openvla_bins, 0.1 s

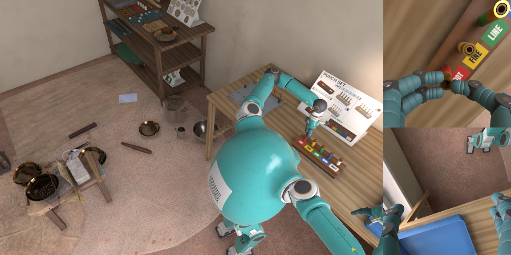R 717 410 1064, 0 66 75, -32 -71 62, 126, tips 0 -75 146, 12 74 147, -12 74 147. L 689 40 1560, 6 66 75, -35 72 -60, 8, tips 0 13 129, 12 -12 131, -12 -11 130. Base. Camera 1306, 0 -66 -75

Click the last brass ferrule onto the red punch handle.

128 128 128 128 128 128 255 128 128 128 128 128 128 128 128 128 128 130 130 128 128 128 0 128 128 128 128 128 128 128 128 128 128 128 128
